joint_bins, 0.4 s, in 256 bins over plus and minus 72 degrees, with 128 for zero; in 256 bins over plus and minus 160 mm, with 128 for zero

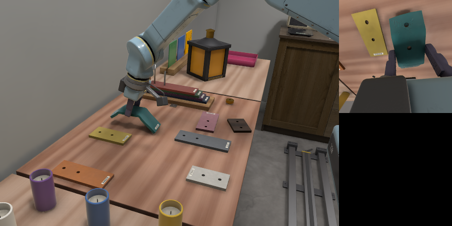R joints 0 61 -9 77 11 34 -31, 724 -52 62, 25 1 -97, 5 -100 0, 56. Torso joints 541. Base. Camera 359 673 459, 28 -85 -44, -94 -34 5

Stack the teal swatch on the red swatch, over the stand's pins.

132 116 126 127 121 144 121 183 128 128 128 128
